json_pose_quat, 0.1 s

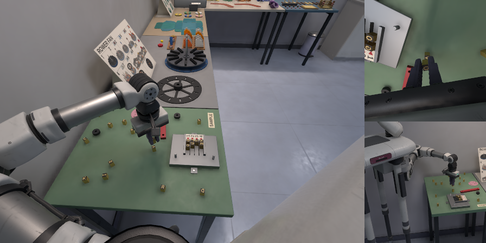R 617 -145 86, -1 0 -100, -6 100 0, 13. Base. Camera 239 -41 573, 60 -35 -72, -51 -86 0
{"arm": {"position": [0.617, -0.145, 0.086], "rotation": [0.004, 0.032, -0.999, -0.001], "gripper": 0.013}, "base": [0.000, 0.000, 0.000]}

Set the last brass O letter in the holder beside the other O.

{"arm": {"position": [0.578, -0.191, 0.086], "rotation": [0.004, -0.123, -0.992, -0.002], "gripper": 0.010}}
